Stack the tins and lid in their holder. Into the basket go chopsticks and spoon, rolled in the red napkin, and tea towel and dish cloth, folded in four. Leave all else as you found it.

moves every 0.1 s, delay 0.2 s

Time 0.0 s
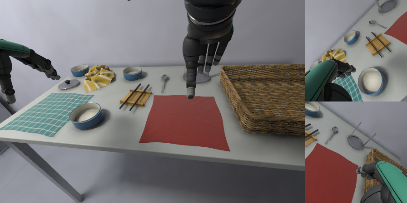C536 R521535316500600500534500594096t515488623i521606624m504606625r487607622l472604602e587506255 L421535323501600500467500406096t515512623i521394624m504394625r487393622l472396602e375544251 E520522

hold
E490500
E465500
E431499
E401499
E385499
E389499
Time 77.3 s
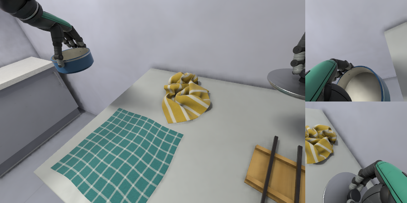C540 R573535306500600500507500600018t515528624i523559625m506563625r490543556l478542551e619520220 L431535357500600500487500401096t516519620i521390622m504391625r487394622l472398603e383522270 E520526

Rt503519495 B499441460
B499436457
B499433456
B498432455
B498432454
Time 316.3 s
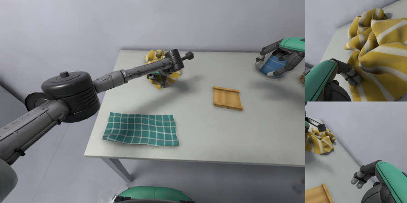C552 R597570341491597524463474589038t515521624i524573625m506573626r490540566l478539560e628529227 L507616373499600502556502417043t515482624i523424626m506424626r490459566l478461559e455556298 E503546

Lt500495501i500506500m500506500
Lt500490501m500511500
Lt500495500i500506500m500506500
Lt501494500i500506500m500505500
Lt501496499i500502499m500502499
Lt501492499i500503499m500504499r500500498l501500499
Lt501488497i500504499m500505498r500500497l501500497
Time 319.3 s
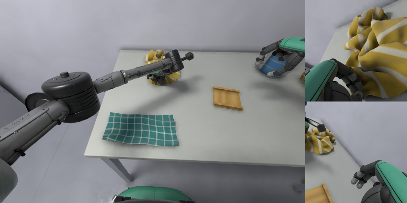C552 R597570341491597524463475589038t515521624i524573625m506573626r490540566l478539560e628529227 L507617373499600502556502417000t515458621i523443623m506443623r490460562l479460556e455556297 E503546

Lt501492497i499505499r500500497l500499498
Lt501491497m499506498l500500498
Lr499499498l500500498
Lt501490497l500499498
Li500505499
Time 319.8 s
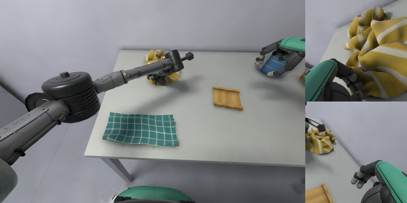C552 R597570341491597524463475589038t515521624i524573625m506573626r490540566l478539560e628529227 L507617373499600502556502417000t515458622i523443624m506444624r490459557l479459552e455556297 E503546

Lr500499499
Lt501489496i499506498m500507497
Li499506498r500499499
Lr500499499
hold
L500500500
L499495500
L499487500
L498478500500501500500
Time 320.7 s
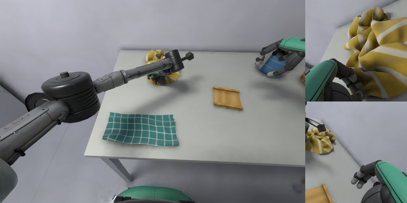C552 R597570341491597524463475589038t515521624i524573625m506573626r490540566l478539560e628529227 L507616373499600502556502417000t516458622i523443624m506444624r490457556l478458551e455556297 E503546

L498473500500502500500
L497471500501502500500e490488506
L498474500m500507497e492487505
L499480500500501501500t501489496i499507498
L499488500
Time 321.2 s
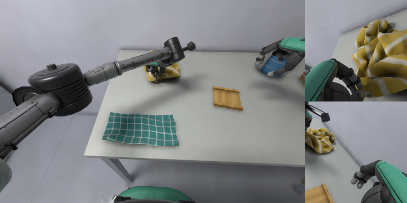C552 R597570341491597524463474589038t515521624i524573625m506573626r490540566l478539560e628529227 L506603373499600503554503416000t516458622i523444624m506445624r490457556l478458551e450551300 E503546

L499495500
Lt501488495m499507497
hold
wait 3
L495495498501501500500
L489490496
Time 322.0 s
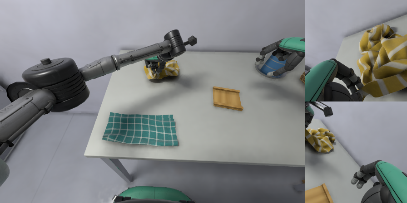C552 R597570341491597524463475589038t515521624i524573625m506573626r490540566l478539560e628529227 L505600373498600503554503416000t516458622i524444625m506446624r490457556l478458551e450549300 E503546

L483484494502502501500
L480481492502503501500
L478479491502504501500
L476479490502504502500
L475479490503504502500
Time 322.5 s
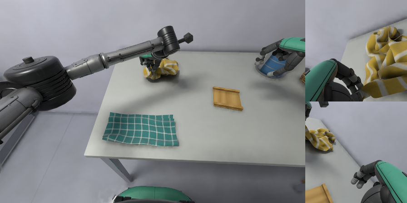C552 R597570341491597524463475589038t515521624i524573625m506573626r490540566l478539560e628529227 L498593370497600506550507414000t516458622i524444625m506446624r490457556l478458551e436548300 E503546

L476479490503504502500
L476479489502504502500e470490494
L476479489502503501500e471489493
L475480489502503501500
L474480488502504502500
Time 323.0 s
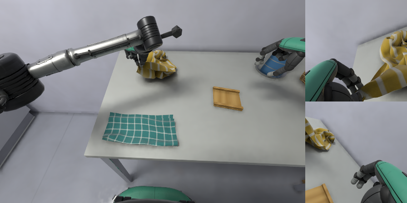C552 R597570341491597524463475589038t515521624i524573625m506573626r490540566l478539560e628529227 L485582364494599512543513411000t516458622i524444625m506446624r490457556l478458551e420544297 E503546

L474481487502504502500
L475481487503503501500
L475481487503503501500
L474481487502504501500
L474482487502504501500
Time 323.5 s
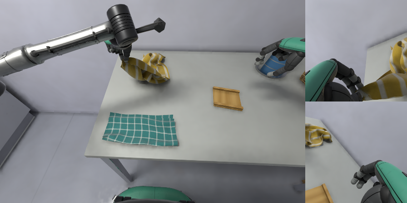C552 R597570341491597524463475589038t515521624i524573625m506573626r490540566l478539560e628529227 L471571358493598518537520409000t516458622i524444625m506446624r490457556l478458551e405541290 E503546

L475482487503503501500e475490481
L478485488502503501500e478490482
L481487490501503501500
L485490493501502501500
L490492495501501501500
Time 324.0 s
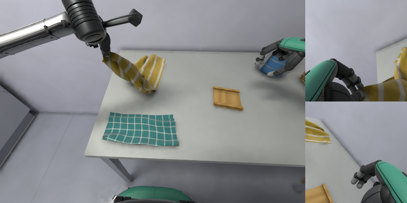C552 R597570341491597524463474589038t515521624i524573625m506573626r490540566l478539560e628529227 L458562351493597523531524408000t516458622i524444625m506446624r490457556l478458551e392536280 E503546

L495496497
hold
hold
hold
hold
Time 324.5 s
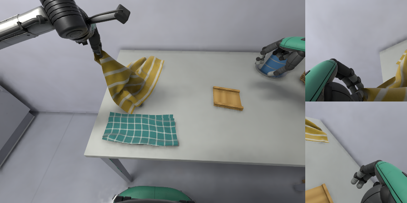C552 R597569341491597524463475589038t515521624i524573625m506573626r490540566l478539560e628529227 L454559350492597524529526408000t516458622i524444625m506446624r490457556l478458551e389535278 E503546

hold
hold
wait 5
B500506500
B500519501
B501533502
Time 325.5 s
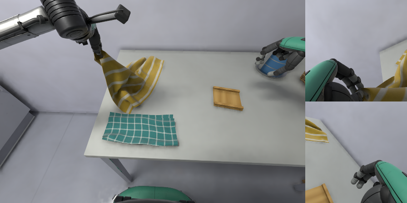C552 R597570341491597524463475589038t515521624i524573625m506573626r490540566l478539560e627529227 L454560350492597524529526408000t516458622i524444625m506446624r490457556l478458551e389535278 E503546

B501542502
B501545502
B500541502
B500531502
R506501499501500501500 B500516501
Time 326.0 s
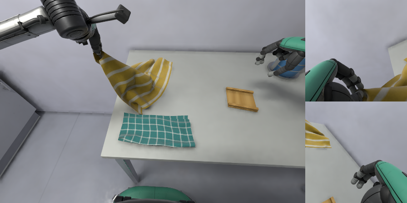C552 R597569341491597524463475589038t515521624i524573625m506573626r490540566l478539560e628529227 L455560350492597524529526408000t516458622i524444625m506446624r490457556l478458551e389535277 E503546

hold
R505502500
hold
hold
hold
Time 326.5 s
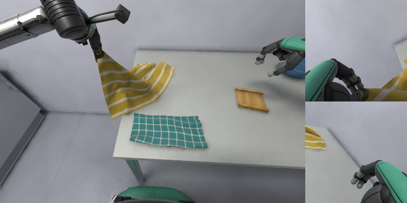C552 R596570341490596524464474589038t515521624i524573625m506573626r490540566l478539560e627529226 L454559350492597524529526408000t516458622i524444625m506446624r490457556l478458551e389535278 E503546

hold
hold
hold
hold
hold
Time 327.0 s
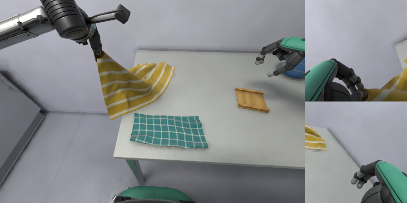C552 R597569341490596524463474589038t515521624i524573625m506573626r490540566l478539560e628529226 L454560350492597524529526408000t516458622i524444625m506446624r490457556l478458551e389535278 E503546

R490501498499502500500t500499500i500501500m500501500 L498502501500502500500
R480503496498504499500t500497500i500502500m500503500 L497504503499504500500
R469506495496505499500i500502500 L496507505499505500500
R462508494495506499500 L495509507499507499500
R458509493495507499500 L494510508498508499500
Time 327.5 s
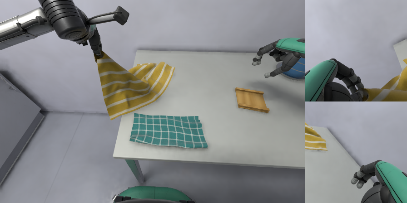C552 R591570340492597523467476591041t515519624i524575625m506575626r490540566l478539560e628530228 L454561351493597524525525407000t516458622i524444625m506446624r490457556l478458551e388536276 E503546

R456509493495508498500 L494510507498508499500
R455510494495509498500 L493510507499508500500
R456510494495509499500 L493511507499509500500
R456511494495508499500 L493511507499509499500
R456512495495509499500 L493510506499509499500
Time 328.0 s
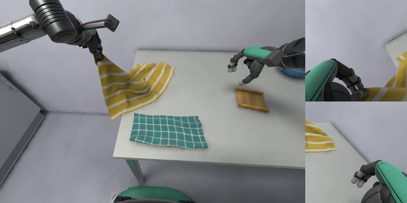C552 R569576336497599514480485597043t515518624i524575625m506576626r490540566l478539560e626538240 L451566355496597522512522403000t517458622i524444625m506446624r490457556l478458551e385537271 E503546

R457514496495511499500e480521542 L491510505499509500500
R457515497495513500500e475521543 L491511504498510500500
R458517498496515500500e470522543 L490511504498511500500
R459518499496515500500 L490511505499512499500
R463517499497513499500 L491510504499510499500
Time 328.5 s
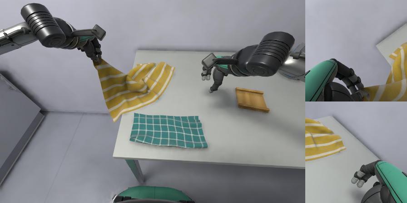C552 R546584334499600505500495600043t515518624i524575625m506576626r490540566l478539560e615549262 L447572358501598519494519402000t517458622i524444625m506446624r490457556l478458551e381537266 E503546

R469514499497511499500 L493508503499508500500
R477511499498508500500 L495506502499506500500
R484507499499506500500 L497504501500505500500
R492504499 L498501500
R497501500
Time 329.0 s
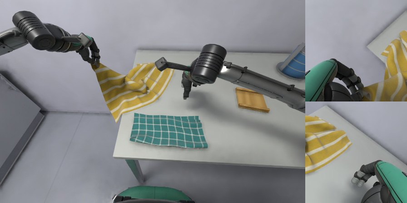C552 R529591333500600500521499598043t515518624i524575625m506576626r490540566l478539560e600557275 L443577359504598517479517404000t517458622i524444625m506446624r490457556l478458551e380537263 E503546

hold
hold
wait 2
R492501501
R484502502500499500500
R475504503
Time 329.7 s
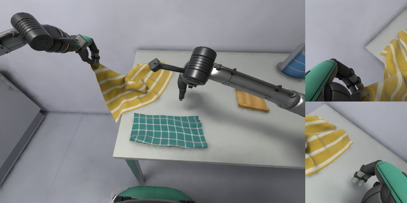C552 R528592334500600500523500597043t515518624i524575625m506576626r490540566l478539560e598558276 L443577359504598517478518404000t517458622i524444625m506446624r490457556l478458551e380537263 E503546

R469506504500498500500e476503515
R466507505e473502515
R465508506500498500500e472504514
R465509506500497501500e471505512
R466510506e472505510
